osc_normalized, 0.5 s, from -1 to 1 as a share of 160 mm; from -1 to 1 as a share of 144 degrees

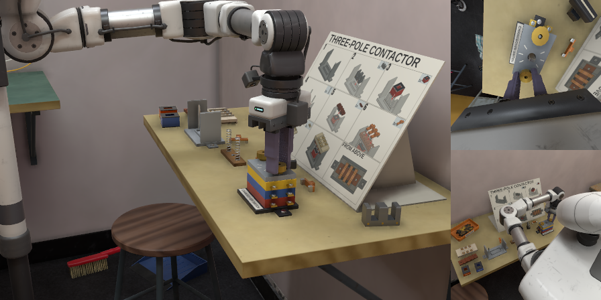R 465 -508 83, -1 0 -100, 99 15 0, 24. Base. Camera -184 -1174 424, 59 74 -32, 78 -63 0

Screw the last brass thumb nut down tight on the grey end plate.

[-0.001, 0.001, -0.001, 0.001, -0.001, -0.019, 0.30, 0.000, 0.000, 0.000]
